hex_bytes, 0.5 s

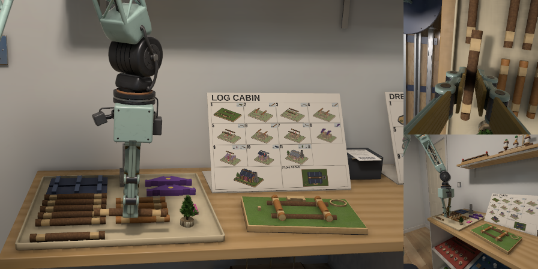R -146 453 1093, -3 100 1, -12 -1 99, 17. Base. Camera 1355, 1 25 97, 100 -3 0

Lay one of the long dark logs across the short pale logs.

2037EF7D18027ED87BF11800800800
